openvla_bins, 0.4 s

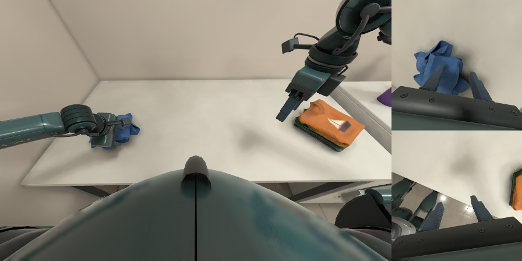R 254 -55 357, 0 63 78, 77 -50 40, 61. L -318 23 540, -7 25 97, 0 97 -25, 57. Base. Head 0 52. Camera 1306, 0 -62 -79

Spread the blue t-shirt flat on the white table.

128 128 128 128 128 128 141 127 133 146 139 137 124 133 128 128 128 128 128
